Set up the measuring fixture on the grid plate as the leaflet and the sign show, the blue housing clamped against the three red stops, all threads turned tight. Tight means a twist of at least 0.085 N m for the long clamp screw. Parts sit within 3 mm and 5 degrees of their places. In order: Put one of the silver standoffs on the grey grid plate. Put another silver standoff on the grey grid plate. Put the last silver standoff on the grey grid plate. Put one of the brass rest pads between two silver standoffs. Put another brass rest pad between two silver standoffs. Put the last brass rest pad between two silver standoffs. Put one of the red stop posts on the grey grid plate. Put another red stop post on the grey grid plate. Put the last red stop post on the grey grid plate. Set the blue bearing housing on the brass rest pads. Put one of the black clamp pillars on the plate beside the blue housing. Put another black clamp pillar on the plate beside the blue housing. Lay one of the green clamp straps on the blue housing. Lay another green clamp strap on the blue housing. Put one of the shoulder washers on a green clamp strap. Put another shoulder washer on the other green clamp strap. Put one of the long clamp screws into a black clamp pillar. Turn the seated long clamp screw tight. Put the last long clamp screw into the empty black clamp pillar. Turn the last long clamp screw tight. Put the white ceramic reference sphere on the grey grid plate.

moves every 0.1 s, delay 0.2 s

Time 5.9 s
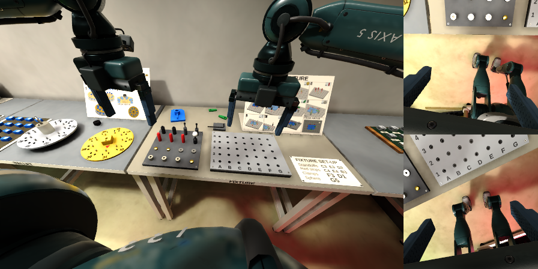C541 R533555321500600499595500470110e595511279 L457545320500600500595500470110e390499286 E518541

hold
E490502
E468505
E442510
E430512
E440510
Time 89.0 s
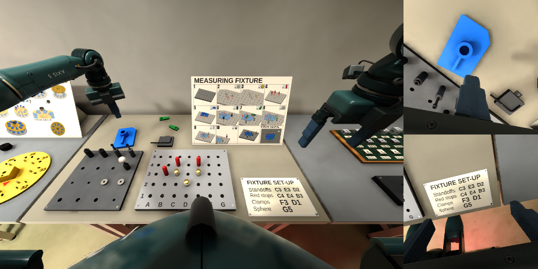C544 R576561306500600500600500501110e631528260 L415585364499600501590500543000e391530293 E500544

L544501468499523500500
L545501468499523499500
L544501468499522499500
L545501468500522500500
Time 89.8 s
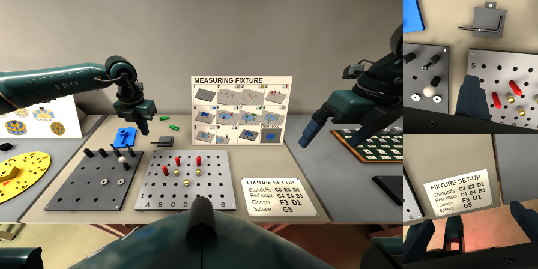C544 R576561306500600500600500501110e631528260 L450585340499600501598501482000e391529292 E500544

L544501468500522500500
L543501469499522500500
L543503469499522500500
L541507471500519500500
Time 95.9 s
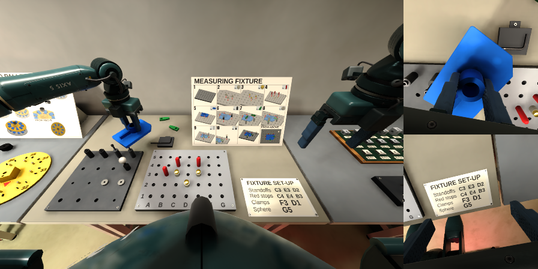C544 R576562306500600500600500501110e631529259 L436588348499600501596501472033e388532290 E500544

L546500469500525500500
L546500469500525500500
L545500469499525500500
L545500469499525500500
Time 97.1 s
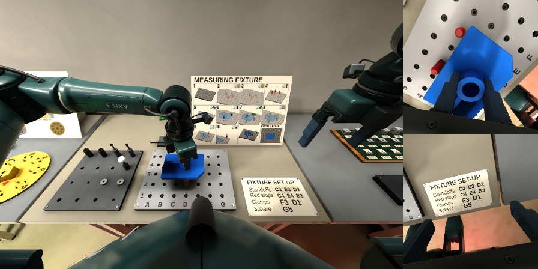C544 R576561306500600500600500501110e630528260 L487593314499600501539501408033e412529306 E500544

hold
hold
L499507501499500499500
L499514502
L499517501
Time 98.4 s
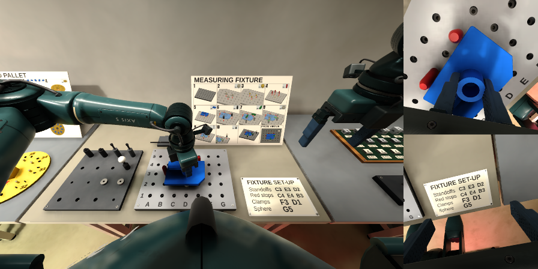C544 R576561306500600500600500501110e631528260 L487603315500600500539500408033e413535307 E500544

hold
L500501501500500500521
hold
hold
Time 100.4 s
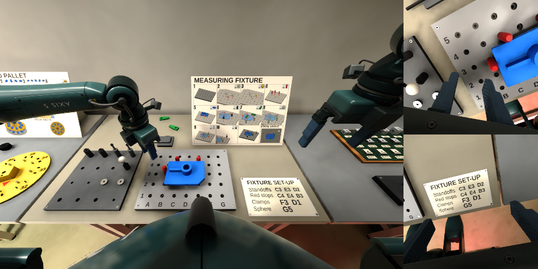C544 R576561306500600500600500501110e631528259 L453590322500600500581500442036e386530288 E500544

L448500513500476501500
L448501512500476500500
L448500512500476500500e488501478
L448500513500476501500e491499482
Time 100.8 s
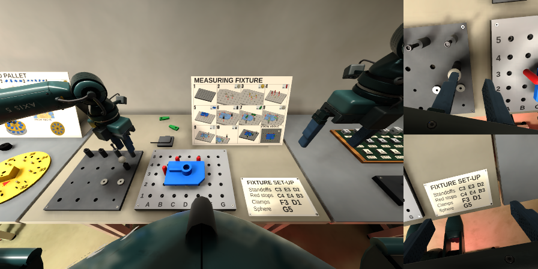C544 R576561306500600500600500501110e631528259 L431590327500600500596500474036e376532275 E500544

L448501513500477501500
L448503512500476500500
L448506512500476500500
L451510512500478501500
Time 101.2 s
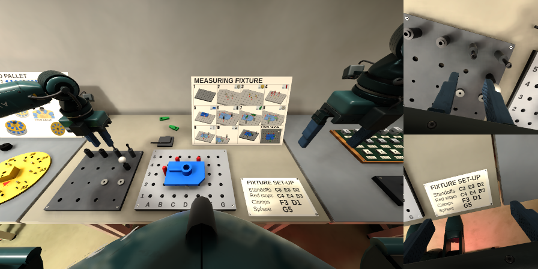C544 R576562306500600500600500501110e631528259 L409590332500600500600500508036e372533267 E500544

L456516511500485501500
L463521509
L476522506
L488521504
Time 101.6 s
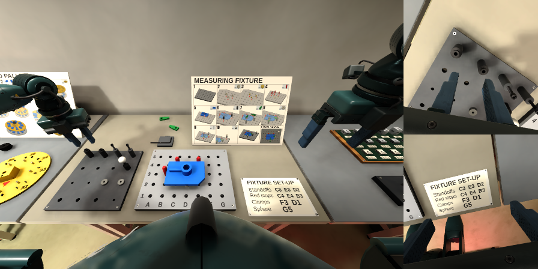C544 R576562306500600500600500501110e631528259 L386596337500600500592500539036e371536264 E500544

L496514502
hold
L500500500
hold
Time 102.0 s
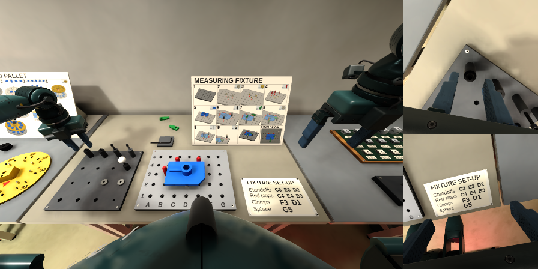C544 R576562306500600500600500501110e631528259 L381603338500600500592500539036e371538265 E500544

L500500500
L500504500
L500510499
L500513499
L500513500
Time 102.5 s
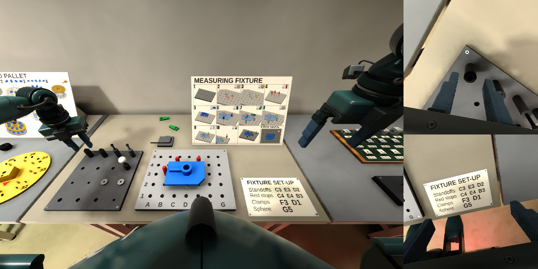C544 R576562306500600500600500501110e631528259 L381603339500600500592500539036e371538265 E500544

L500512501
L500510500
L500507500
hold
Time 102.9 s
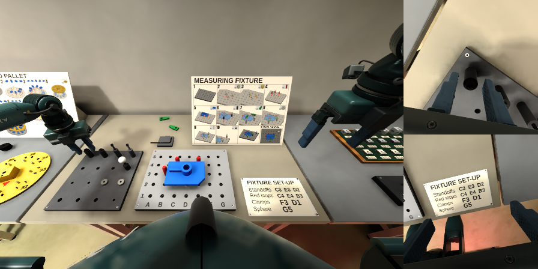C544 R576562306500600500600500501110e631528259 L381609338500600500592500539036e371539266 E500544

L500500500
L500499500500500500464
hold
hold
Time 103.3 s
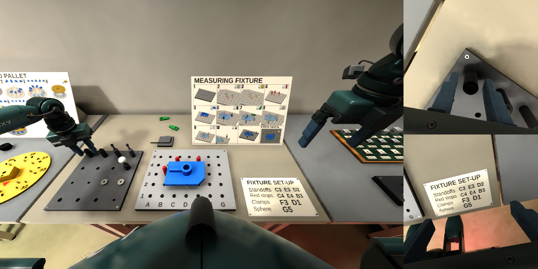C544 R576562306500600500600500501110e631528259 L381611338500600500592501539036e371540266 E500544

hold
hold
hold
L500499500
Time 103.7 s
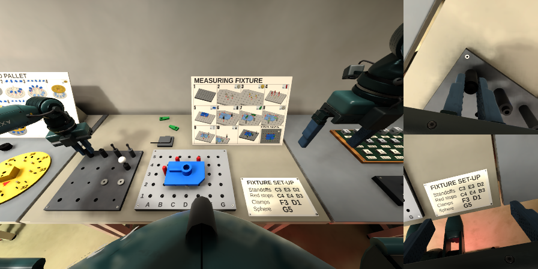C544 R576562306500600500600500501110e631528259 L381610338500600500592501539018e371540266 E500544

L500491500500498500500e499495499
L500480500500497500500e499492497
L501465500500493500500e499490495
L502454499500490500500e498490494
L514453497500488500500e499490496
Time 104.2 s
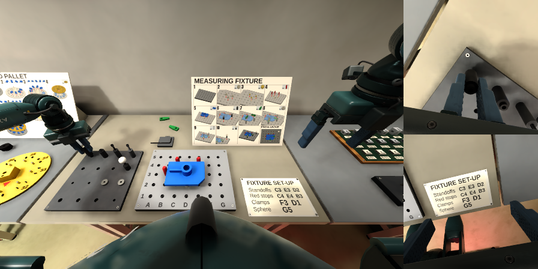C544 R576562306500600500600500501110e631529259 L381607339500600500591500541018e371538265 E500544

L529461494499487500500e501490501
L543477492499486500500e502493504
L552492491500486500500e503496507
L556500490500487499500e505497511
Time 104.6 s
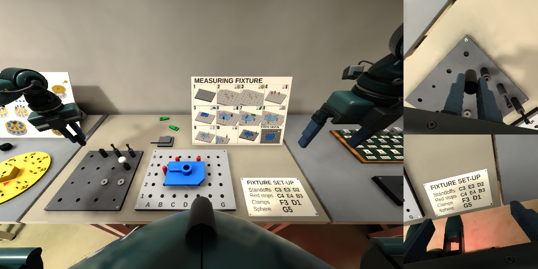C544 R576562306500600500600500501110e631528260 L387588337500600500583500556018e371534264 E500544

L557501490499487499500
L556500490499487499500
L555500490500486499500
L556500489500486499500
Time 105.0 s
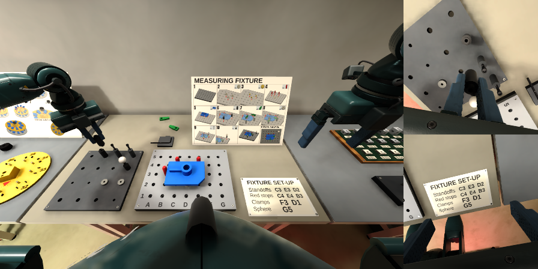C544 R576562306500600500600500501110e631528259 L410586334499600500571500571018e373532268 E500544

L556500489500487500500e518492527
L556500490500487500500
L555500491500486500500
L556500490500486499500
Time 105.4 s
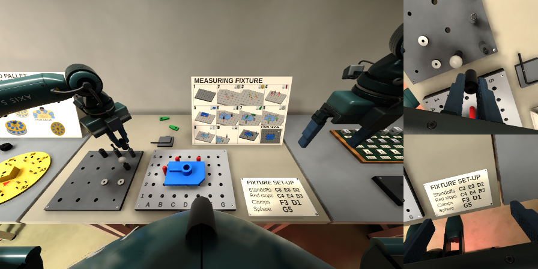C544 R576561306500600500600500501110e631528260 L434586329499600500555500583018e379530279 E500544

L556500490500486499500
L556500490500486499500e536492531
L556500490500486500500
L555500490500487500500
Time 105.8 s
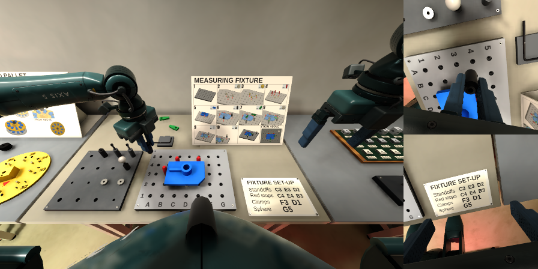C544 R576561306500600500600500501110e631528260 L457586326500600501538500593018e390527292 E500544

L556500490500487499500
L556500490500486499500
L555501490500487500500
L550508491500488500500e549500515
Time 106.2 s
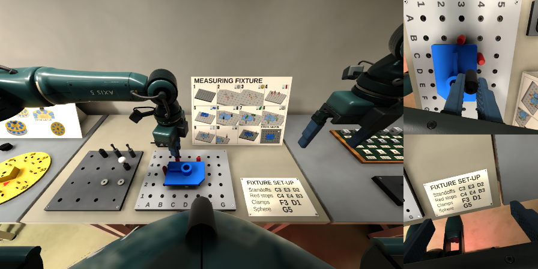C544 R576562306500600500600500501110e631529259 L481586322499600501519499598018e409525304 E500544

L544517492500490499500e544505511
L529530495500494499500e528512507
L514539498
L503538500
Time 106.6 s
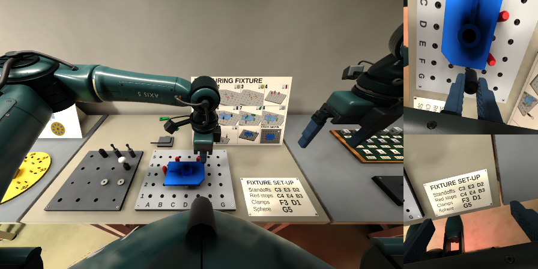C544 R576562306500600500600500501110e631529260 L503590318499600500501500600018e429525311 E500544

L500529500
L500516500
hold
hold
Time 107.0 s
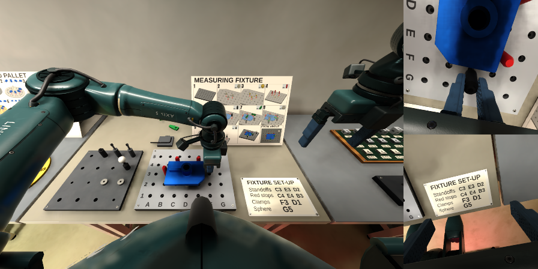C544 R576561306500600500600500501110e631528259 L506604317500600500500500600018e434532312 E500544

hold
L499501501
L500502501
L500504501
L500505500
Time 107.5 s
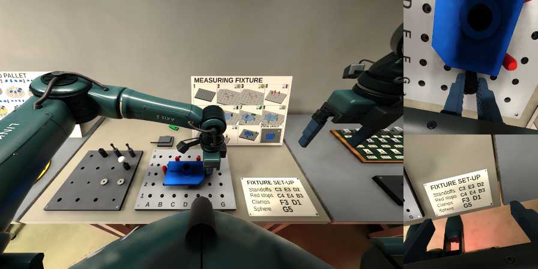C544 R576561306500600500600500501110e631528260 L506606318500600501500499600018e434534313 E500544

L500505500
L500505500
hold
hold
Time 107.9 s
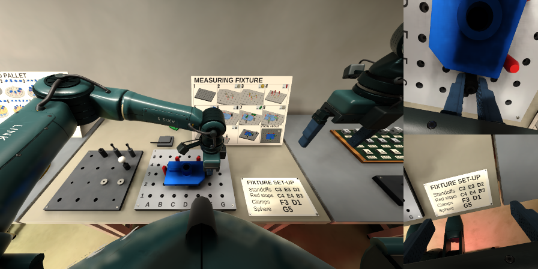C544 R576561306500600500600500501110e631528260 L506608318500600501500499600018e434534313 E500544

L500501500500500500511
hold
hold
hold
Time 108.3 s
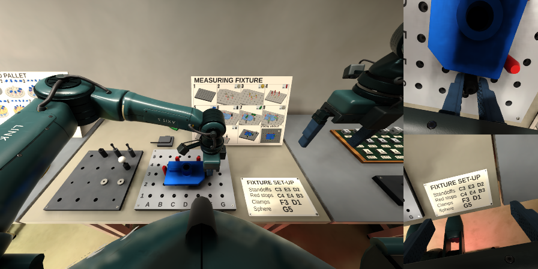C544 R576561306500600500600500501110e631528260 L506608318500600501500499600025e434535313 E500544

L500498500
L500491500
L499483500
L500476500500502500500
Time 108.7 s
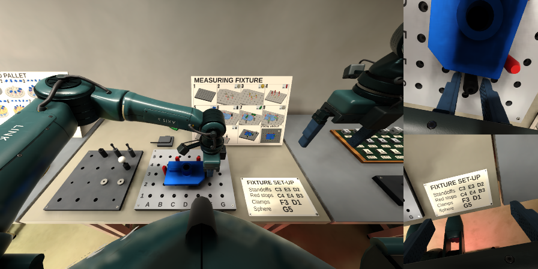C544 R576561306500600500600500501110e631528260 L506608318500600501500499600029e434535313 E500544

L497472500500506500500
L483473503500511500500
L466477507500514500500
L453487509500515500500
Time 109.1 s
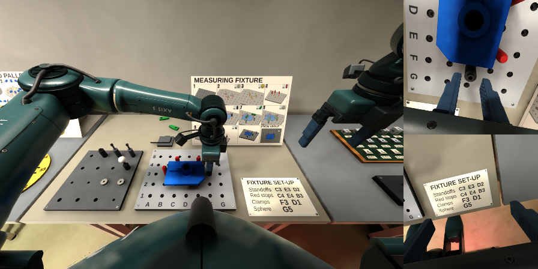C544 R576561306500600500600500501110e630528260 L505597318500600501506499600029e432530312 E500544

L448495510500516500507
L445500511500516500500
L445501511500516500500e455500478
L446501511499516501500
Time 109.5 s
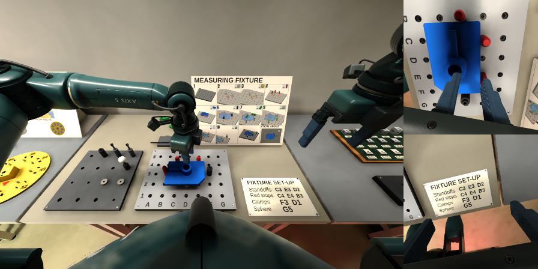C544 R576561306500600500600500501110e631528259 L485592321500600501528499596035e415527307 E500544

L446500511500516501500
L445500511500516500500
L445500511500516500500
L445500511500516501500
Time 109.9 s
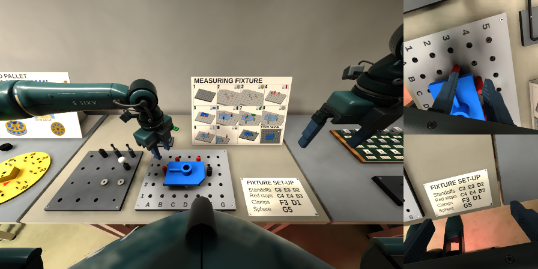C544 R576562306500600500600500501110e631528259 L462593326500600500549499587036e396529297 E500544

L445500512500516501500
L445500512500516500500e477501471
L445500511500516500500
L445499511501516501500
